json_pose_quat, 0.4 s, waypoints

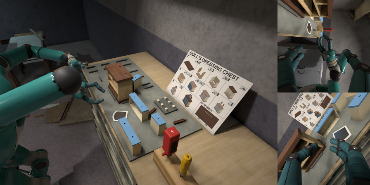R 536 -65 132, 87 -21 -44, -47 -62 -63, 31, tips 0 -25 145, 12 24 146, -12 23 147. L 492 117 165, 20 -97 -11, 3 -11 99, 110, tips 0 64 146, 12 -63 147, -12 -62 147. Base. Camera 392 -797 689, 36 72 -60, 89 -45 0
{"right": {"position": [0.536, -0.065, 0.132], "rotation": [0.141, -0.744, 0.410, -0.509], "gripper": 0.031, "thumb": [0.000, -0.025, 0.145], "index": [0.012, 0.024, 0.146], "middle": [-0.012, 0.023, 0.147]}, "left": {"position": [0.492, 0.117, 0.165], "rotation": [0.663, 0.741, 0.079, 0.067], "gripper": 0.110, "thumb": [0.000, 0.064, 0.146], "index": [0.012, -0.063, 0.147], "middle": [-0.012, -0.062, 0.147]}, "base": [0.000, 0.000, 0.000]}

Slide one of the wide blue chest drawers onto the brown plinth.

{"right": {"position": [0.606, -0.114, 0.103], "rotation": [0.339, -0.541, 0.525, -0.563], "gripper": 0.023, "thumb": [0.000, -0.018, 0.143], "index": [0.012, 0.020, 0.145], "middle": [-0.012, 0.018, 0.145]}, "left": {"position": [0.493, 0.118, 0.165], "middle": [-0.012, -0.063, 0.147]}}
